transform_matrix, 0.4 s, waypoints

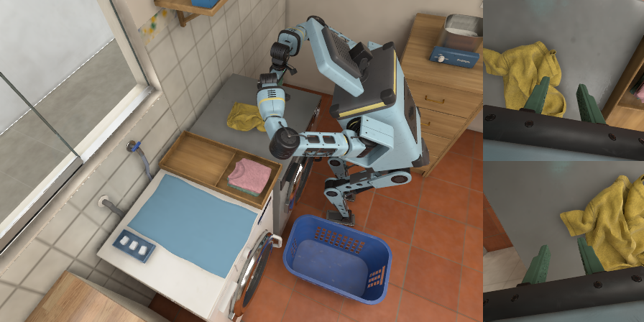R 494 -93 986, 3 0 -100, 19 98 1, 44. L 497 120 986, 3 1 -100, 18 98 1, 44. Base. Camera 244 1070 2023, 24 -53 -82, -95 -28 -10
right matrix: -0.981 0.189 0.032 0.494 0.190 0.982 0.005 -0.093 -0.031 0.011 -0.999 0.986; gripper: 0.044
left matrix: -0.983 0.181 0.033 0.497 0.182 0.983 0.008 0.120 -0.031 0.014 -0.999 0.986; gripper: 0.044
base: 0.000 0.000 0.000

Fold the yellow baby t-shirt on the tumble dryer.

right matrix: -1.000 0.006 -0.002 0.463 0.006 1.000 -0.004 -0.091 0.002 -0.004 -1.000 0.987
left matrix: -1.000 -0.003 -0.001 0.466 -0.003 1.000 -0.005 0.117 0.001 -0.005 -1.000 0.989
